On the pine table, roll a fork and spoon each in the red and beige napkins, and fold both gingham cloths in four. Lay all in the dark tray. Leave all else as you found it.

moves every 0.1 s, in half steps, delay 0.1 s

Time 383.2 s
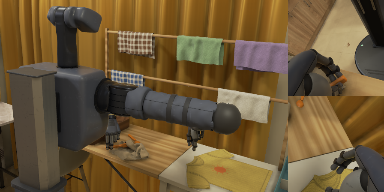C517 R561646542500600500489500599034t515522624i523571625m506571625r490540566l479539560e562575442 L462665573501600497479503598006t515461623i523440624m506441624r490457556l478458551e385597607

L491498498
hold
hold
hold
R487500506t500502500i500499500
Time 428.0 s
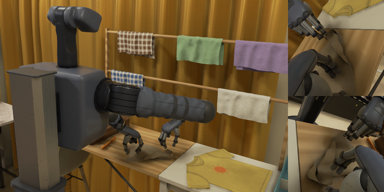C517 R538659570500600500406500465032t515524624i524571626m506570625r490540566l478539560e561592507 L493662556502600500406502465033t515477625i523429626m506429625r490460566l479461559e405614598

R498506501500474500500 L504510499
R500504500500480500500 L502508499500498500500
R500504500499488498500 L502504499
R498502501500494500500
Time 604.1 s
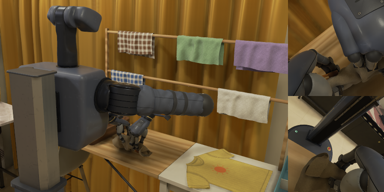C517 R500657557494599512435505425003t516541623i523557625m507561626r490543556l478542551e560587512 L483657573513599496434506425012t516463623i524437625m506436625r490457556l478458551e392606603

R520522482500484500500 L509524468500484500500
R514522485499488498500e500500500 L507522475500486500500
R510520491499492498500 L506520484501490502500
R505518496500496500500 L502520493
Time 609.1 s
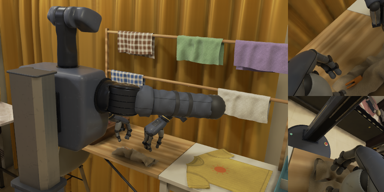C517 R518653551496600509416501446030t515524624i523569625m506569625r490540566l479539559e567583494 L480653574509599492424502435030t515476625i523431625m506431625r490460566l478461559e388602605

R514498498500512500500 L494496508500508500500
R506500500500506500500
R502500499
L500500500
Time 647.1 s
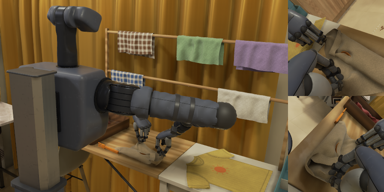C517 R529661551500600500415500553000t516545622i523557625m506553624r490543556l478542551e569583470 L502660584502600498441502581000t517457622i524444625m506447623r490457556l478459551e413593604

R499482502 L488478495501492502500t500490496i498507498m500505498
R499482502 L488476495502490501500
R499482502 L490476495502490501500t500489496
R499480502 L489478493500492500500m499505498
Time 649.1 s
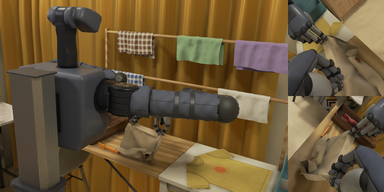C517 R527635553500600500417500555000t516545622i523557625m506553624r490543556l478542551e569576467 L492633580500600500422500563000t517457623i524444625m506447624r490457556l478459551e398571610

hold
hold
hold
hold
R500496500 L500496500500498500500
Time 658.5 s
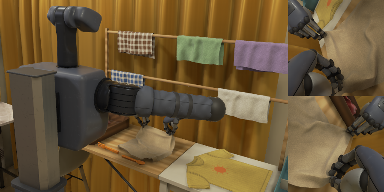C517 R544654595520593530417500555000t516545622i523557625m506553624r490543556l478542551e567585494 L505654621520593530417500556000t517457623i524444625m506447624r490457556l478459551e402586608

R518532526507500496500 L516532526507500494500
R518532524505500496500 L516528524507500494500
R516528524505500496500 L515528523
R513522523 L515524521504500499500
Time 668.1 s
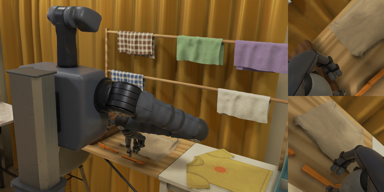C517 R493662553500600500554500584028t515525624i523568625m506568625r490540566l479539560e556610503 L451653592500600500428501430024t515473624i523434625m506433625r490460566l478461560e360587605

R498522499500504500500
R498522499
R498520501500502500500
R498514501500502500500
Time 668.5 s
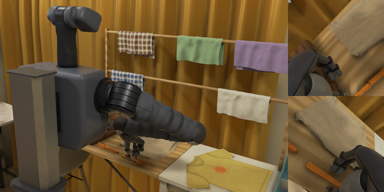C517 R492667553500600500556500583028t515525624i523568625m506568625r490540566l479539560e554613503 L451653592500600500428501430024t515473624i523434625m506433625r490460566l478461560e360587605

R499510498500502500500
hold
R500502500
hold
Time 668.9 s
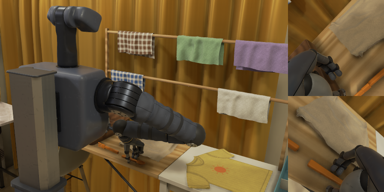C517 R492670553500600500557500582028t515525624i523568625m506568625r490540566l479539560e553615503 L451653592500600500428501430024t515473624i523434625m506433625r490460566l478461560e360587605

hold
Rt500503500i500497500m500497500
Ri500499500m500499500r500500499l500500499
Rt501508498i500497499m500497499r500500498l500500498
Rt501514496i499494498m500494498r500500497l501500497
Rt502515496i499493499m500493498r500500497
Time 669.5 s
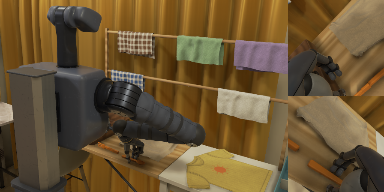C517 R492670553500600500557500582023t515528624i523567625m506567625r490540566l478539559e553615503 L451653592500600500428501430024t515473624i523434625m506433625r490460566l478461560e360587605

Rt501511497r500500497l501501497
Rt499492503i501504502m500503502r500500502l500500502
Rt500497501i500501500m500500501r500500502l500500502
Rt500504499i500498499m500497499r500501499l500500499
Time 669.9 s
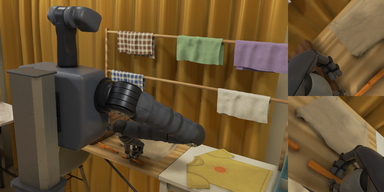C517 R492670553500600500557500582011t516537622i523563625m506563624r490540563l479540557e553615503 L451653592500600500428501430024t515473624i523434625m506433625r490460566l478461560e360587605

Rt501513496i499493498m500492497r500500497
hold
Rr500500497l501501498
Ri500494498l501501498
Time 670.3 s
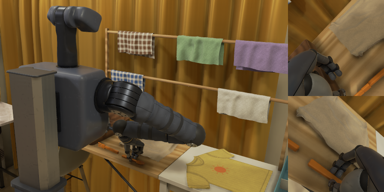C517 R492670553500600500557500582009t516537622i523562624m506561624r491540562l479540556e553615503 L451653592500600500428501430024t515473624i523434625m506433625r490460566l478461560e360587605

Rm499494498r500500497l500501498
Rt501510497r500501497l500500498
Ri499495499l500500498
hold
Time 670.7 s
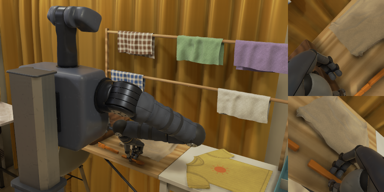C517 R492670553500600500557500582009t516537622i523561624m506560624r491541558l479541553e553615503 L451653592500600500428501430024t515473624i523434625m506433625r490460566l478461560e360587605

Rt501511496r499501498l500501498
hold
hold
Ri499494498m500494498r500502499
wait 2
R500492500
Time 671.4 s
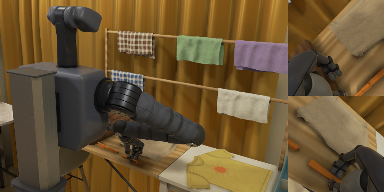C517 R492670553500600500557500582009t516537622i523562624m506560624r490543555l478542551e553615503 L451653592500600500428501430024t515473624i523434625m506433625r490460566l478461560e360587605

R501484502e503490510
R501476504
R502472506
R502472508
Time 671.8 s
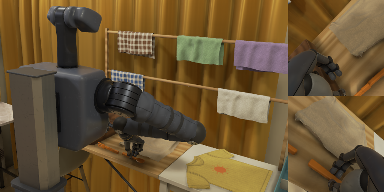C517 R492666553500600500557500582009t516537622i523562624m506560624r490543555l478542551e554613504 L452653592500600500428501430024t515473624i523434625m506433625r490460566l478461560e360587605

R503474510
R505480517
R511486530
R517490543
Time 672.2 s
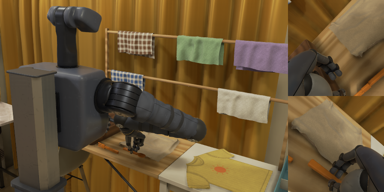C517 R494661557500600500557500582009t516537622i523562624m506560624r490543555l478542551e554611506 L451653592500600500428501430024t515473624i523434625m506433625r490460566l478461560e360587605

R523492554500502500500e503478516
R524494558e501478518
R524496560e501484516
R524500558e498488515
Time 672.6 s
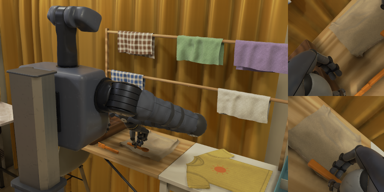C517 R498660569500600500558500582009t516537622i523562624m506560624r490543555l478542551e555607509 L451653592500600500428501430024t515473624i523434625m506433625r490460566l478461560e360586605

R526504557
R526508557
R523512554500502500500
R520512546
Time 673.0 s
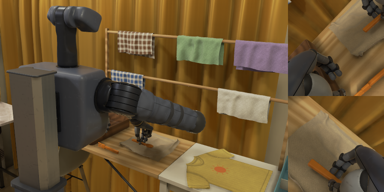C517 R504661581500600500558500582009t516537622i523562624m506560624r490543555l478542551e554605512 L452653592500600500428501430024t515473624i523434625m506433625r490460566l478461560e360587605

R517512535
R510514520502500499500
R505516509t500511496
R504516505
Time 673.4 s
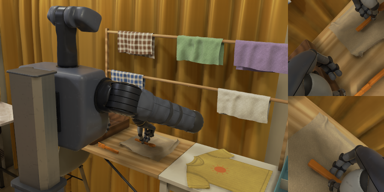C517 R507664588500600500558500581009t516537622i523562624m506560624r490543555l478542551e553606514 L451653592500600500428501430024t515473624i523434625m506433625r490460566l478461560e360587605

R504516507e499500502
R502516506
R501514504
R501510502
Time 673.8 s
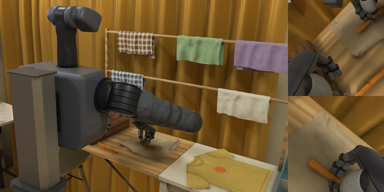C517 R507668589500600500558500581009t515537622i523562624m506560624r490543555l478542551e552606515 L451653592500600500428501430024t515473624i523434625m506433625r490460566l478461560e360586605

R501506502
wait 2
R500500500
hold
Rt500508497i500495498m500495498
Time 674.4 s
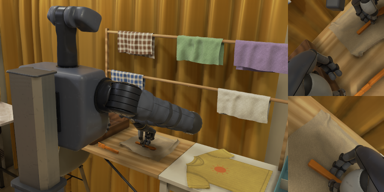C517 R508669590500600500558500581009t515537622i523562624m506560624r490543555l478542551e552607515 L451653592500600500428501430024t515473624i523434625m506433625r490460566l478461560e360587605

Rt500503499i500498499m500498499
Rt500499500i500501500m500501500
Rt500498500i500503500m500502500
Rt500497500i500504500m500504500
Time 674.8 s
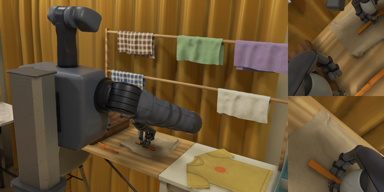C517 R508669590500600500558500581010t515536623i523562624m506561625r490543555l478542551e552607515 L451653592500600500428501430024t515473624i523434625m506433625r490460566l478461560e360587605

hold
Rt500496500m500503500r500499502l500499501
Rt500495501i500501501m500502501r500498504l500499503
Rt500495501m500502501r500496505l500498506
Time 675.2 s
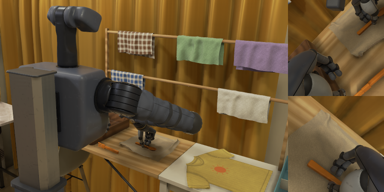C517 R508669590500600500558500581017t515533623i523566624m506565625r490543556l478541551e552607515 L451653592500600500428501430024t515473624i523434625m506433625r490460566l478461560e360587605

Rt500496502i501501501r500498506
Rt500497501m500501500l500499503
Rl501500502
Rt500499500r500500502
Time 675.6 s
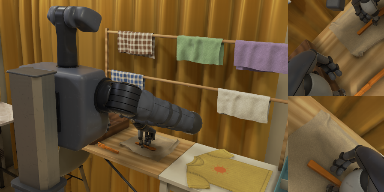C517 R508669590500600500558500581024t515527624i524567625m506567625r490540562l478539557e552607515 L451653592500600500428501430024t515473624i523434625m506433625r490460566l478461560e360587605

Rr500500502l501500502
R500498500r500500502l500500502
R499490498r500500502
R501480498
R502468499
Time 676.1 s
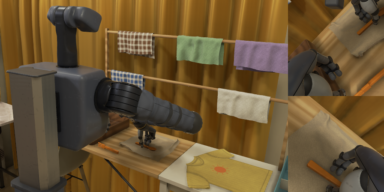C517 R508668590500600500558500581025t515527624i524567625m506567625r490540566l479539559e552607515 L451653592500600500428501430024t515473624i523434625m506433625r490460566l478461560e360587605

R502462499
R501466498
R501476498
R500488500
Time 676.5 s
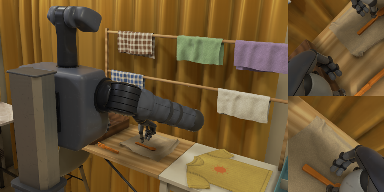C517 R508660589500600500558500581025t515527624i524567625m506567625r490540566l479539559e553604515 L451653592500600500428501430024t515473624i523434625m506433625r490460566l478461560e360587605

R500496500
hold
hold
R501500498500498500500t500498500i500502500m500502500 L499500498t500499500
R505498494500494500500 Lt501494499i500502500m500502500r500500499l501500499
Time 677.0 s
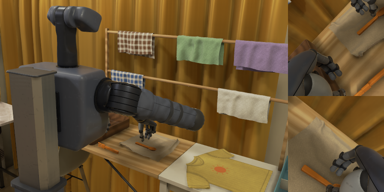C517 R508659589500600500558500581025t515527624i524567625m506567625r490540566l479539559e554604515 L451653592500600500428501430024t515473624i523434625m506433625r490460566l478461560e360587605

R508496491500490500500t500498500i500502500e513486488 L501502498500498500500t500499500i501500500m500499500r500500501l501500500
R511494488500486500500 L505502494t500495499i500502499m500502499r500500499l501500499
R514492483500482500500 L505502494500496500500t500502500i500499500m500500501r500500501l500500501
R517490480500480500500 L505502494
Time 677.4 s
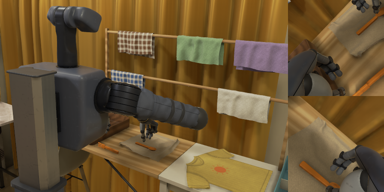C517 R510658587500600500551500586029t515525624i524569625m506569625r490540566l479539559e556601512 L452653591500600500429500429020t515469624i524435625m506434625r490460566l479461559e361587605

R518490478500476500500 L506504492500496500500t500503501i500499501m500500501
R520490475500472500500 L506504492500496500500
R521490473501470502500 L508504491500496500500
R523490472500470500500 L507506489500496500500
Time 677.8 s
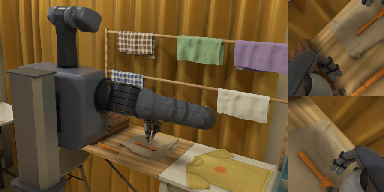C517 R514656582501600500533500594029t515525624i524569625m506569625r490540566l479539559e562597502 L453654589500600500431500427023t515472624i524434626m506434626r490460566l479461560e364589606

R522490470500470500500 L507506489500496500500
R520490471500470500500 L508506491500496500500
R521492473500470500500 L506504492500494500500
R522494475498470501500e513470454 L505504490
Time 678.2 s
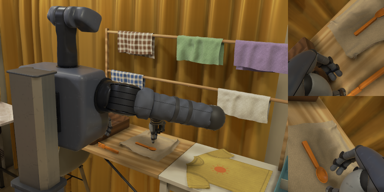C517 R519654576501600500510499599029t515525624i524569625m506569625r490540566l479539559e566592490 L455655587500600500434500425023t515472624i524434626m506434626r490460566l479461560e367591606

R520494475499472502500e511468459 L505506490501498502500
R516496476501474502500t500499500i500501500m500501500 L506508492501496502500
R514498477500474500500 L506506492500496500500e518502503
R514500477499474498500m500501500 L506506492
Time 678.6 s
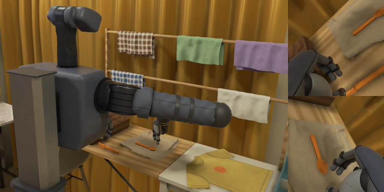C517 R523653570500600500488500599030t515524624i524569625m506569625r490540566l479539559e568586481 L456657585500600500436500423023t515472624i524434626m506434626r490460566l479461560e371593606

R515500474501472498500 L508506493500498500500
R515500473501470496500 L508508491500496500500
R515500473501470496500 L508508491
R515500473501468496500 L507508489500498500500
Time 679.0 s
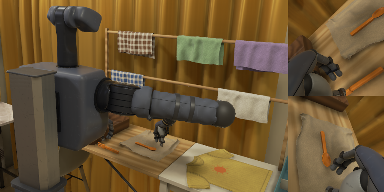C517 R526653565503600501467500594031t515524624i524570625m506570625r490540566l479539559e569583474 L458658583500600500438500422023t515472624i524434626m506434626r490460566l479461560e374594607

R515500473503468495500 L507510489500496500500
R513500473503470495500 L508510491
R513500473503470495500 L508508491500498500500
R513500473503472495500 L506508492500498500500
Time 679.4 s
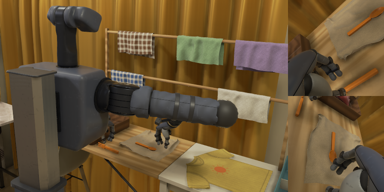C517 R530653559506600504446500584031t515524624i524570625m506570625r490540566l479539559e569580468 L460660581500600500439500420023t515472624i524434626m506434626r490460566l479461560e378597606

R510500476505474494500 L506508492500498500500
R508500479505476494500 L506508492500498500500
R507500481503480495500 L505506494500498500500
R506502486501484498500 L503504495500498500500
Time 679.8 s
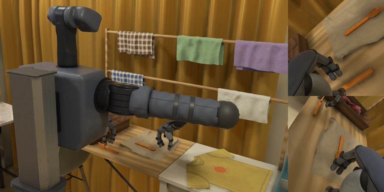C517 R532653554509599509431500572031t515524624i524570625m506570625r490540566l479539559e568579463 L461662580500600500441500419023t515472624i524434626m506434626r490460566l479461560e381600606

R505502490501488498500 L503504497
R504500493
R501498496500498500500
L499500498
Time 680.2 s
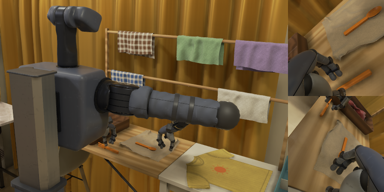C517 R533653552510599510426500567031t515524624i524570625m506570625r490540566l479539559e568579461 L462663579500600500441500419023t515472624i524434626m506434626r490460566l479461560e382601606

hold
hold
L500506500
L500514500
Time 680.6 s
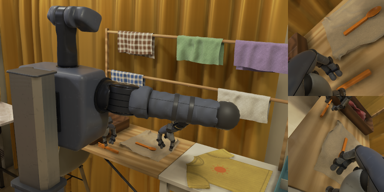C517 R533653552509599510426500567031t515524624i524570625m506570625r490540566l479539559e568579460 L462663579500600500441500419023t515472624i524434626m506434626r490460566l479461560e382601606

L500522500
L500526500
L500522500e503506497
L500516500
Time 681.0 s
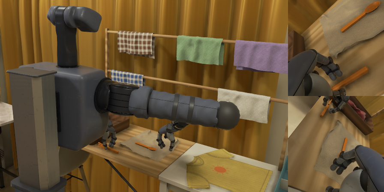C517 R533653552509599510426500567031t515524624i524570625m506570625r490540566l479539559e568579460 L462668579500600500441500419023t515472624i524434626m506434626r490460566l479461560e382603605

L498508501
hold
R500500500 L500500500
Lt500499500i500501500m500501500
Lt500494499i500503499m500503499r500500499l500500499
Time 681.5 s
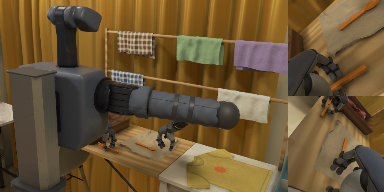C517 R533653552509599510426500567031t515524624i524570625m506570625r490540566l479539559e568579461 L462670579500600500441500419023t515472624i524434626m506434626r490460566l479461560e382604604

Lt500497500i500503500m500503500
Lt500495499i500503499m500503499
Lt500499500i500502500m500503500
Lt500498500m500501500
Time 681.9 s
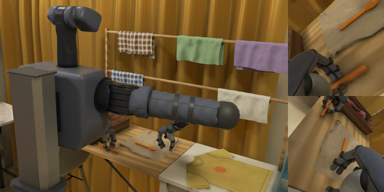C517 R533653552509599510426500567031t515524624i524570625m506570625r490540566l479539559e568579461 L462670579500600500441500419015t515467624i524438625m506438625r490460566l478461559e382604604

Lt500494499i500503500m500503499r500499499l501500499
Lt500501500i500499500m500501500r500500501l501500500
Lt500495499i500503499m500503499r500500499
Lt501491497i499505498m500505498r500500497l500500498
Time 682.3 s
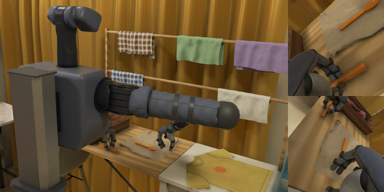C517 R533653552509599510426500567031t515524624i524570625m506570625r490540566l479539559e568579461 L462670579500600500441500419011t515465624i524439625m506440625r490460566l479461559e382604604

Lt501488496i499506498m500506497r500500497
Lm500505498r500500497
Li499505499r500500497l501499498
Ll501499498
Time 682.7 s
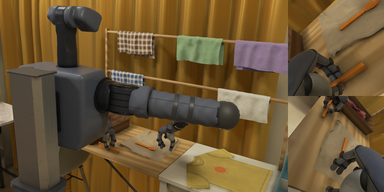C517 R533653552509599510426500567031t515524624i524570625m506570625r490540566l479539559e568579461 L462670579500600500441500419006t515462623i523441624m506442624r490460562l479461557e382604604

Lm499505498r500500497l501499498
Lr500500497l500500498
hold
Lr500499498l500500498
hold
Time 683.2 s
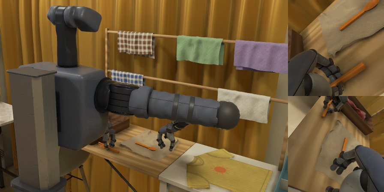C517 R533653552509599510426500567031t515524624i524570625m506570625r490540566l479539559e568579461 L462670579500600500441500419006t515463623i523441625m506442624r490460558l479460553e382604604

hold
L500492500r499499499l500499498
L500482500502500499500
L502474501503500497500
L502468501503500497500i500505498r500499499
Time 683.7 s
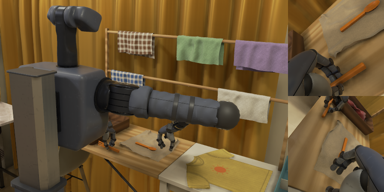C517 R533653552509599510426500567031t515524624i524570625m506570625r490540566l479539559e568579461 L462668579500600501441501419006t515463623i523441625m506442624r490459557l478459551e382603605

L504470501505500496500
L504474501505500496500
L510482499505500496500e514492504
L515488502509500495500
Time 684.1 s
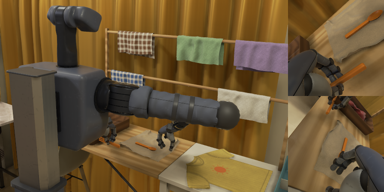C517 R533653552509599510426500567031t515524624i524570625m506570625r490540566l479539559e568579461 L463661579503600504441505419006t515463623i524442624m506442624r490458556l478459551e382601605

L524492503510500493500
L532494501510500493500
L538494501512500490500
L542494502514502490500
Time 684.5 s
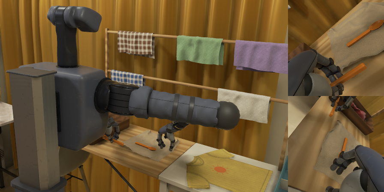C517 R533653552509599510426500567031t515524624i524570625m506570625r490540566l479539559e568579461 L468659580508599511442514420006t515463623i524442624m506442624r490458556l478459551e387602605

L545496503515502489500e540508494
L545496503515502489500e542506494
L545498503515502489500e539508492
L542500502514500490500
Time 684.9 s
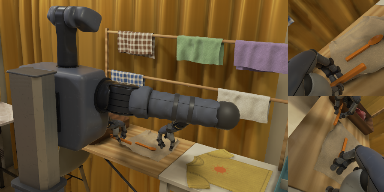C517 R533653552509599510426500567031t515524624i524570625m506570625r490540566l479539559e568579461 L478658581516596522442527423006t515463623i524442624m506442624r490458556l478459551e396604604

L542502500514500490500
L542504502514500490500
L544508501513500488500
L546512501515502487500e538514482
